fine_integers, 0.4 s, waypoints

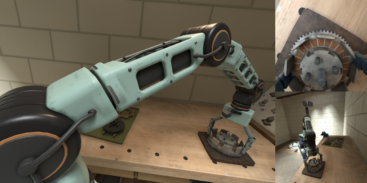R 640 -264 918, 0 1 -100, 23 97 1, 129. Base. Camera -5 -192 1320, 76 53 -36, 60 -80 8
63979,-26432,91847,-3663,-31181,-134,12905,0,0,0

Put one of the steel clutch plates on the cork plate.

63957,-26533,91772,-3680,-31168,-118,13800,9,1,-1
